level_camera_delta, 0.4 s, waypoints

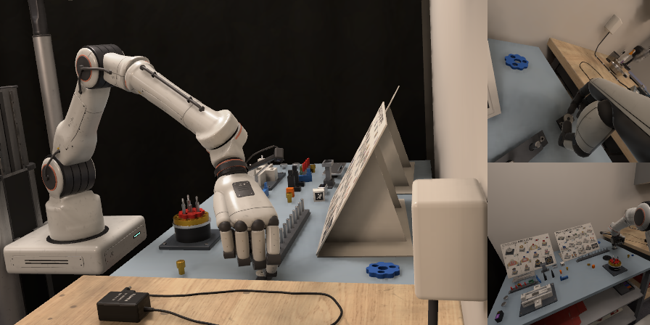R -1 413 1021, 1 100 -3, 27 -3 -96, 8, tips 25 45 154, 25 87 156, 9 61 102, -14 57 91, -30 56 82. Base. Camera 424, -2 19 98, 100 9 0

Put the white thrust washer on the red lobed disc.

R499478502501502499492t500508497i501491497m500500493r500501494l501502495 B500500500
